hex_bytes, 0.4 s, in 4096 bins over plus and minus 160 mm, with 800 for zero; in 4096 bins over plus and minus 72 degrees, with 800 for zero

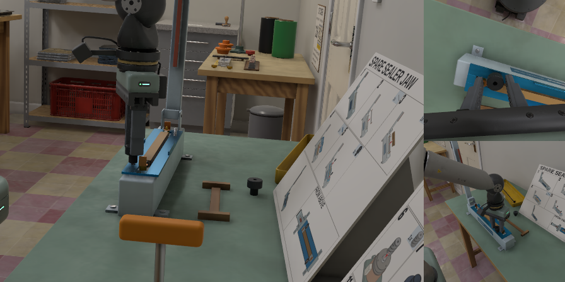R -106 260 1029, 0 100 0, -30 0 95, 35. Base. Camera 360, 2 23 97, 100 -7 0

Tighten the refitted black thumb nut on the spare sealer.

8017FD8058048036A9A17800800800
